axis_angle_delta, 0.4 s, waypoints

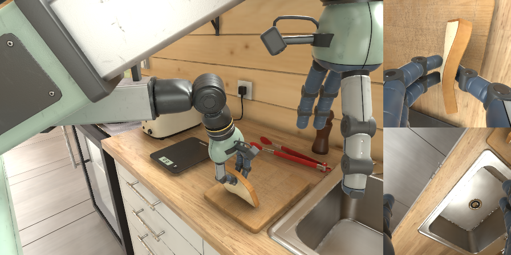R 479 -459 313, 0 0 -100, 77 64 0, 126, tips 0 -75 146, 12 74 147, -12 74 147. L 585 -234 100, 35 0 -94, -94 0 -35, 8, tips 0 12 146, 12 -13 146, -12 -13 147. Camera 200 -555 451, 57 72 -40, 77 -64 -6

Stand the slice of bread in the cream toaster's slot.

right position: 0.0 -0.1 -0.1; rotation: -0.51 0.15 0.85 0.5
left position: 1.6 -0.1 4.1; rotation: -0.01 1.00 0.00 9.1; gripper: 0.6; thumb: 0.0 -0.1 0.0; index: 0.0 0.1 0.0; middle: 0.0 0.0 0.0
